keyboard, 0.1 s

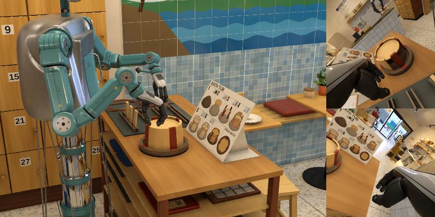R -44 601 1547, 0 100 1, 99 0 11, 19, tips 15 30 125, 21 64 126, 4 64 125. L -28 691 2096, -2 100 4, -51 -4 86, 29, tips 15 -25 125, 21 -69 126, 4 -70 126. Base. Camera 864, 0 33 94, 100 1 0

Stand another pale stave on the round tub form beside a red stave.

L> a8 w16 q7
